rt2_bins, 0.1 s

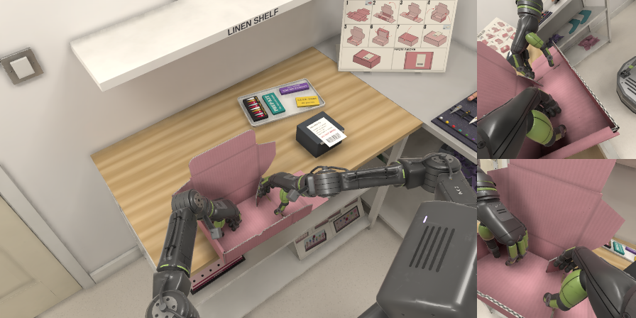R 537 -79 831, 13 38 -92, 99 1 15, 57, tips 15 11 124, 21 81 125, 4 83 125, -12 84 122, -28 85 109. L 552 69 799, -1 7 -100, -2 100 7, 24, tips 15 -28 124, 21 -67 125, 4 -67 125, -12 -67 122, -27 -69 109. Base. Camera 3 340 1846, 55 -33 -77, -57 -82 -6

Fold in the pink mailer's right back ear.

0 133 131 127 123 119 128 103 128 128 128 128 128 128 128 128 128 128 128 128 128 128 128 128 128 128 128 128 128 162 128 128 128 128 128 128 128 128 128 128 128 128 128 128 128 128 128 128
